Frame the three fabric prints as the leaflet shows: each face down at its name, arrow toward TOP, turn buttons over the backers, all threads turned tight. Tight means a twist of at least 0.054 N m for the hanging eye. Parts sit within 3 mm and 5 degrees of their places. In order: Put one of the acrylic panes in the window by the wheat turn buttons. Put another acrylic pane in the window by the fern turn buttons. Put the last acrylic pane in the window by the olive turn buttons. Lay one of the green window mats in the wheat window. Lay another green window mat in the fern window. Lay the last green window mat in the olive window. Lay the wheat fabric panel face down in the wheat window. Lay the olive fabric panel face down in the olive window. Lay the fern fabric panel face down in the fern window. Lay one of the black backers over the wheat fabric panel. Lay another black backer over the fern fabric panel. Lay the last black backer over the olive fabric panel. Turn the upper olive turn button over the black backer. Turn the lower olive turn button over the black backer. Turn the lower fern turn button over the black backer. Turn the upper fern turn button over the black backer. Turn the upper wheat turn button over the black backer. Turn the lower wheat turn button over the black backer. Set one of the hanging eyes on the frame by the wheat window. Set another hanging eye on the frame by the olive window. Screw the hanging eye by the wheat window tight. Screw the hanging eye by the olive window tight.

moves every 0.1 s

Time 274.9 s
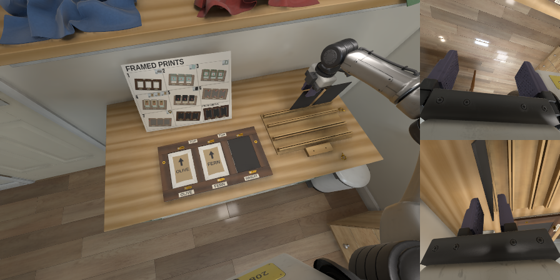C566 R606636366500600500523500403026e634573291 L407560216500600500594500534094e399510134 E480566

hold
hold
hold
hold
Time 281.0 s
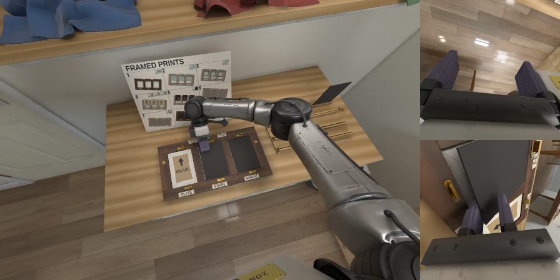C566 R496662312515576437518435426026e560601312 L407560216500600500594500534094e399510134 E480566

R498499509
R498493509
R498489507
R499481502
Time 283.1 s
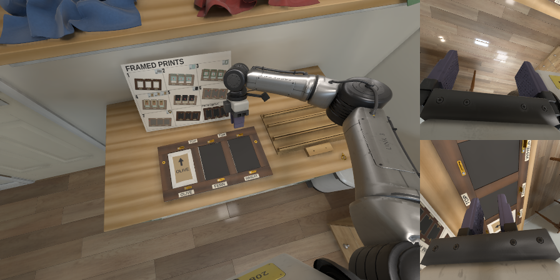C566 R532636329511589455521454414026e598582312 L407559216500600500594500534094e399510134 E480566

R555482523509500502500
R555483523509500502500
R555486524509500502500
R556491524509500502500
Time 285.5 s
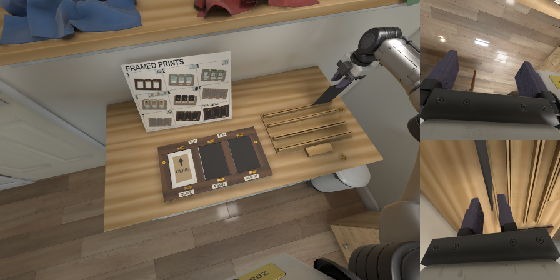C566 R636630373501600500523500403026e632572292 L407560216500600500594500534094e399510134 E480566

R499519500500501501500
R499517501501501501474
R500510500500500500500
R500503500
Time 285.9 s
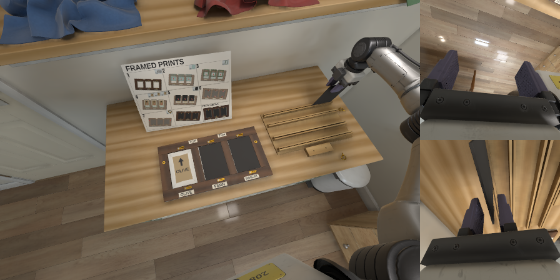C566 R636637373500600500523500403022e631575293 L407560216500600500594500534094e399510134 E480566

hold
hold
hold
R500499500
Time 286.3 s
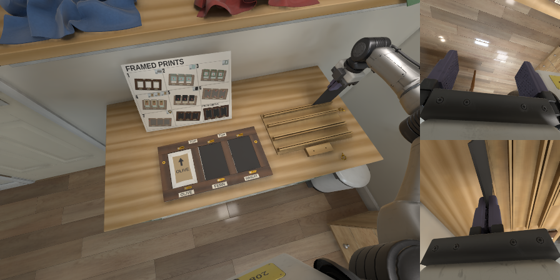C566 R636637373500600500523500403002e631575293 L407560216500600500594500534094e399510134 E480566

R500494500
R499488500
R496481498
R489477495499500499500
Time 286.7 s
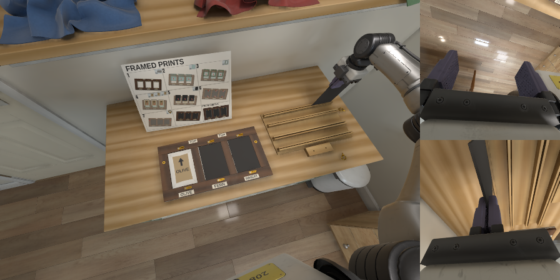C566 R635632373500600500523500403002e632573292 L407560216500600500594500534094e399510134 E480566

R473482487497500499500
R457490481495500499500
R446498475494500499500e505495496
R441502473493500498500
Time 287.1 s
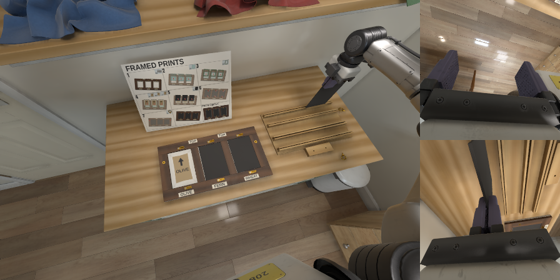C566 R619627365502600494523494403002e636571289 L407560216500600500594500534094e399510134 E480566

R440503472493500498500
R438503472492500498500
R438503472492501499500
R438503472493501499500e484503516
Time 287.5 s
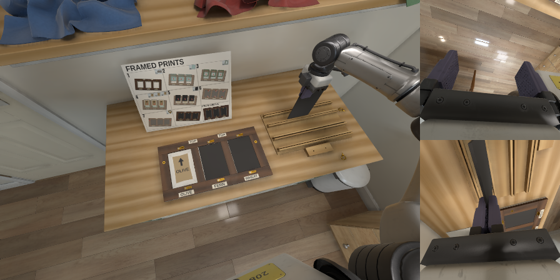C566 R593628354505599484522483404002e633572292 L407560216500600500594500534094e399510134 E480566

R439504471493500498500e481501518
R439503472492500498500e476506520
R438503472492500498500e474508520
R438504472493500498500e469507522
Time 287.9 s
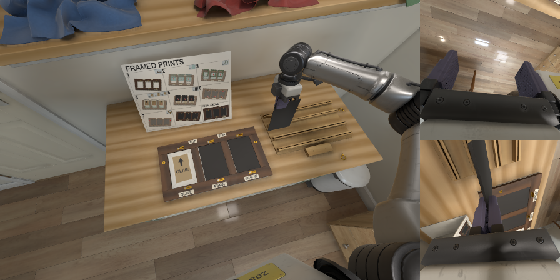C566 R567629341509596474521472406002e624574300 L407560216500600500594500534094e399510134 E480566

R439503472493500498500e466508522
R439502472493501498500e462508522
R439502472493501498500e458511521
R439502473493500499500e456510519
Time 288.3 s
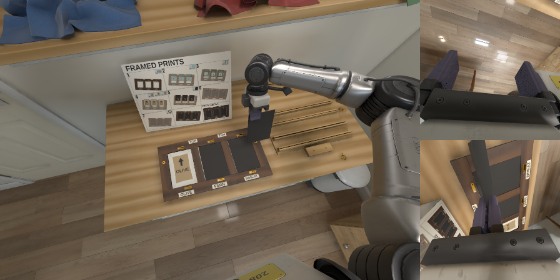C566 R541630329512593464519463409002e608577309 L407560216500600500594500534094e399510134 E480566

R439503472493500499500e452509518
R440502472493500498500
R440502472493500498500
R440502473493500498500
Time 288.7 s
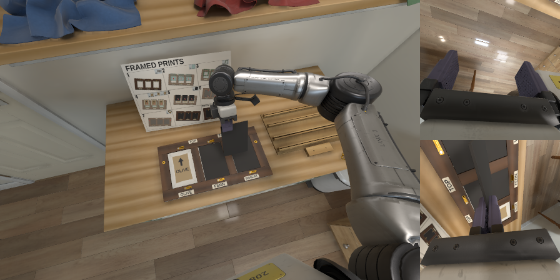C566 R514631317514588455518453414002e586582316 L407559216500600500594500534094e399510134 E480566

R440502473494500498500
R440502473494501498500e441507502
R440502473493501498500
R440502473493500498500
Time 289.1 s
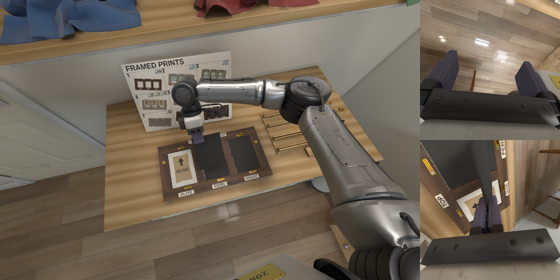C566 R488632306517582446515444419002e560586317 L407560216500600500594500534094e399510134 E480566

R442504473494500498500
R447505475495501499500
R460508482496501499500e459507486
R475512489497500499500e472505489
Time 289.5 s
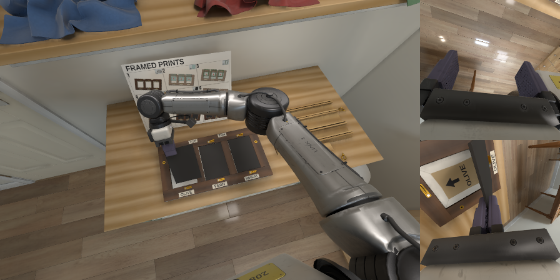C566 R466634295519577439514437424002e538590311 L407560216500600500594500534094e399510134 E480566

R489512495
R497510499
hold
hold
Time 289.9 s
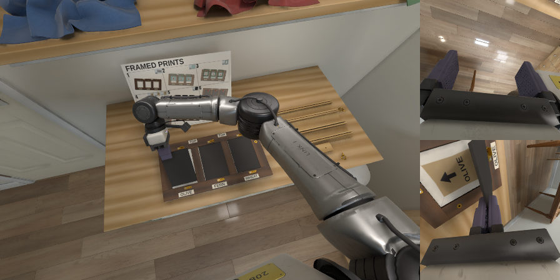C566 R463638294520576438513436425002e534592309 L407559216500600500594500534094e399510134 E480566

hold
R501506500
R500511500
R499509499
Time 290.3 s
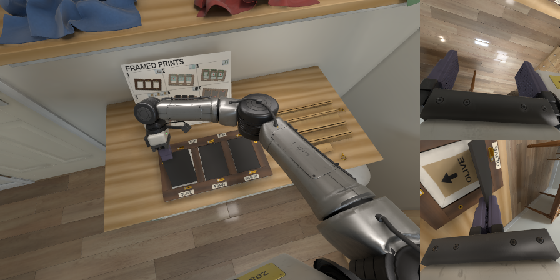C566 R463641294520576438513436425002e533593308 L407559216500600500594500534094e399510134 E480566

R497503499500500501500
R501501500499500504500
R505500501499500506500
R505500501
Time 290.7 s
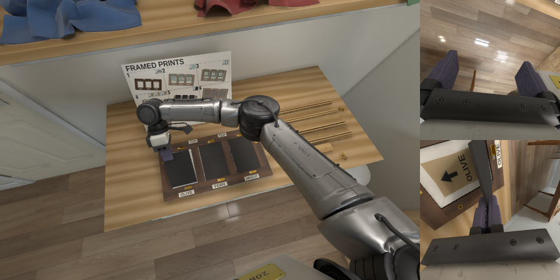C566 R463642294516577438517436425002e536594309 L407559216500600500594500534094e399510134 E480566

R503501500499500501524
hold
hold
hold
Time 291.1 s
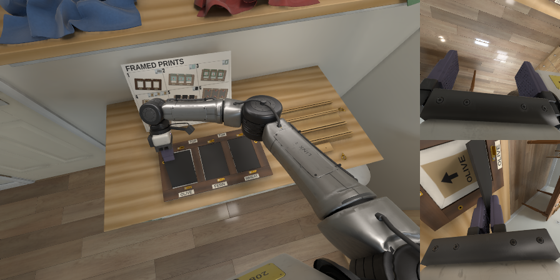C566 R464642294515576437517436426011e537595309 L407559216500600500594500534094e399510134 E480566

hold
hold
R500502501
R498513508
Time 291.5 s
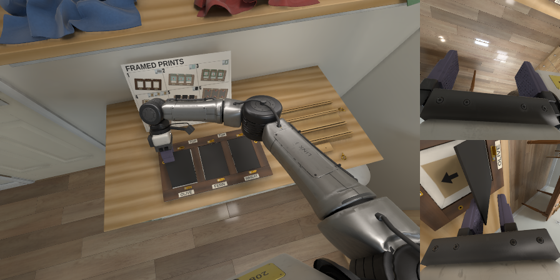C566 R464642294515576437517436426026e537595309 L407559216500600500594500534094e399510134 E480566

R497525515
R496530516
R497530514
R498528510
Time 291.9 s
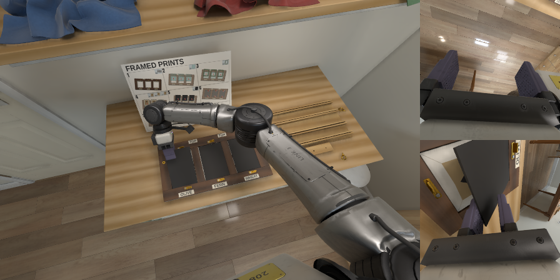C566 R463654301515576437517435426026e531599305 L407559216500600500594500534094e399510134 E480566

R498524508
R497518508
R497512511
R497504511
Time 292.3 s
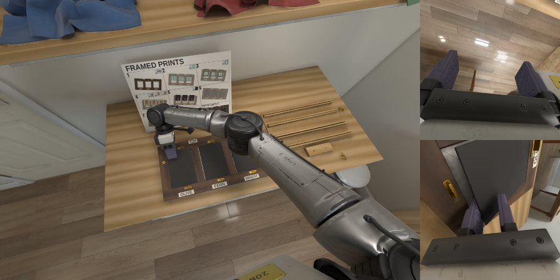C566 R462662304515576437517435426026e525602301 L407559216500600500594500534094e399510134 E480566

R498498510
R498493509
R498489507
R499481502e506488508
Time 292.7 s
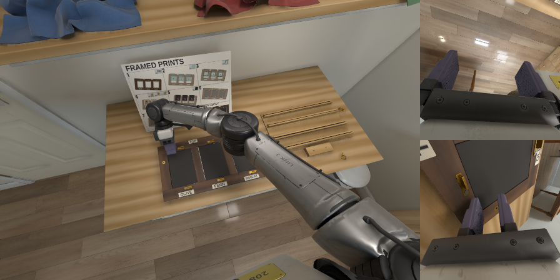C566 R461660308515576437517435426026e523600300 L407559216500600500594500534094e399510134 E480566

R501475497e513487513
R502476495e515488512
R502482493e512493509
R501490495
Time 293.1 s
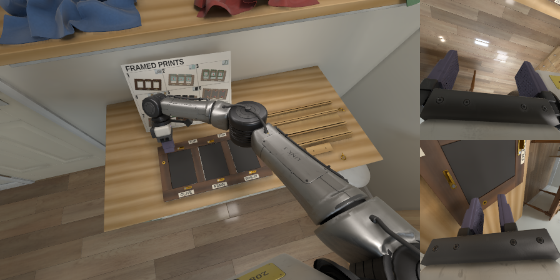C566 R461650306515577438517436425026e528595305 L407560216500600500594500534094e399510134 E480566

hold
hold
hold
R506507508509500503500
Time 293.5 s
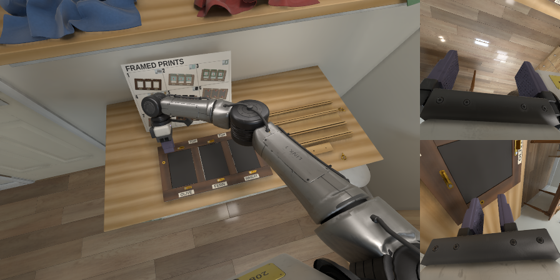C566 R462650306515577438518437425026e528595305 L407559216500600500594500534094e399510134 E480566

R513514518520500505500
R520519528529500507500
R522521533534500508500
R522522532534500508500
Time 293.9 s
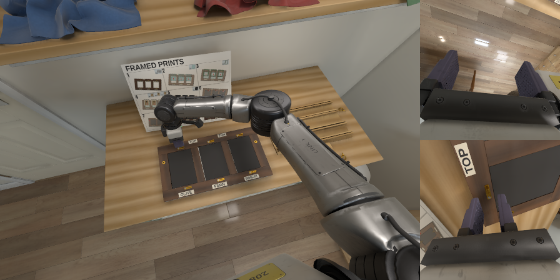C566 R470658318505597478522477405026e543593312 L407559216500600500594500534094e399510134 E480566

R519522527529500507500
R511518515517500504500e515499503
R504514504507500502500e505502500
R501509493e503504499
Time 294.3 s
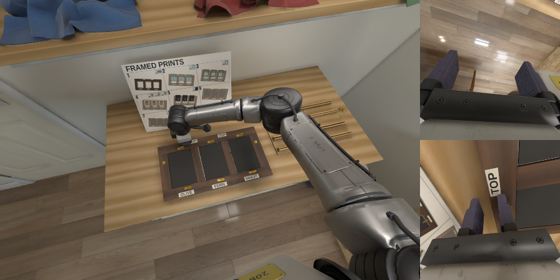C566 R474666323500600500523500403026e551593313 L407560216500600500594500534094e399510134 E480566

R502505485e503503500
R499502483
R495501485
R491501488
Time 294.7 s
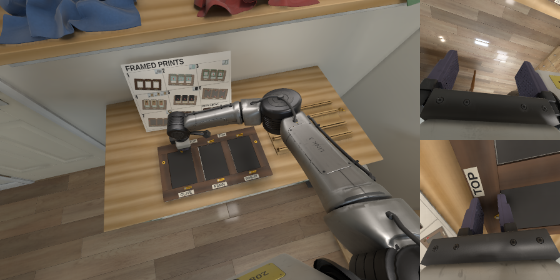C566 R473666317500600500523500403026e551593313 L407559216500600500594500534094e399510134 E480566

R490500493
R494499497
R498496499
R500490501
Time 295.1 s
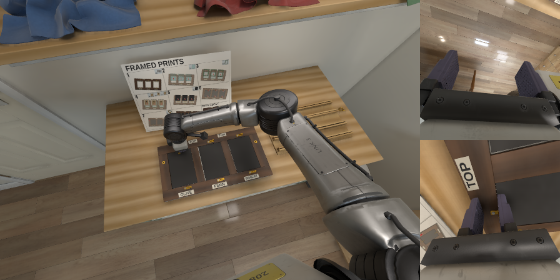C566 R471665316500600500523500403026e549594313 L407559216500600500594500534094e399510134 E480566

R502484500
R506488488
R510496473
R514501459e510501501
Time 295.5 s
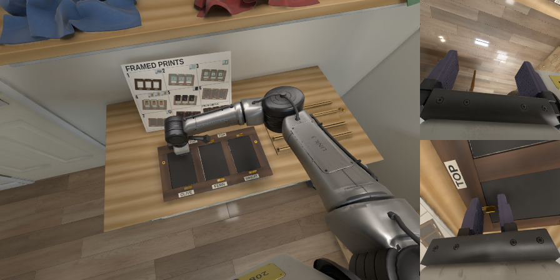C566 R474661308500600500523500403026e552592314 L407559216500600500594500534094e399510134 E480566

R516501451e510501501
R517500448
R518501446
R517501445
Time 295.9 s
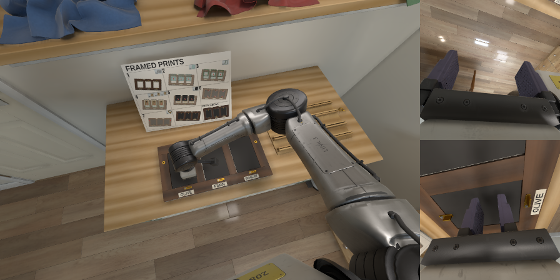C566 R482661285500600500523501403026e556594314 L407560216500600500594500534094e399510134 E480566

R516501447
R515502452
R513505459
R508509476e495509495
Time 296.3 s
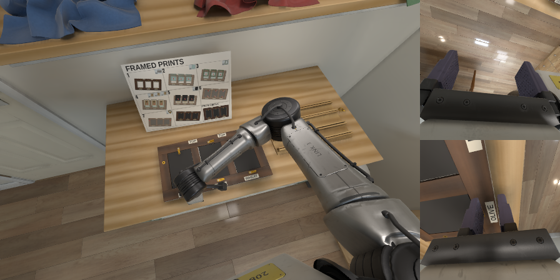C566 R488663266500600500523500403026e554600311 L407560216500600500594500534094e399510134 E480566

R502511493
R497508508
R495505515
R492502515
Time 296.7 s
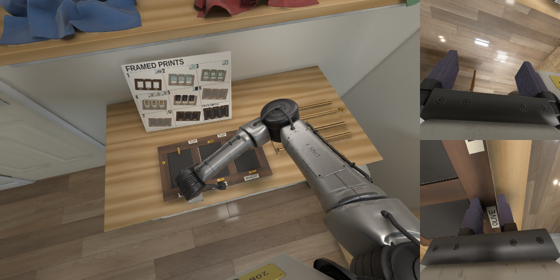C566 R487666269500600500523500403026e554601311 L407560216500600500594500534094e399510134 E480566

R489501512
R487500506
R488499502
R492498500
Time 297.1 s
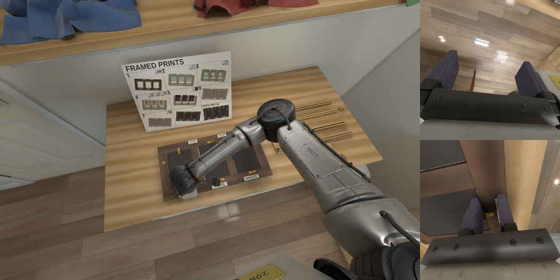C566 R482666271500600500523500403026e551601310 L407560216500600500594500534094e399510134 E480566

R497496499
R500489499
R504484499
R515489501
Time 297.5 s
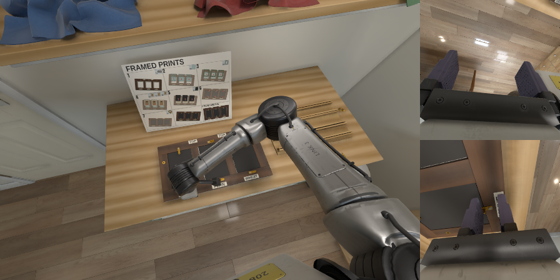C566 R483662271500600500523500403026e551599311 L407560216500600500594500534094e399510134 E480566

R529497502
R542500502
R550501502e545494505
R554501502e550492503
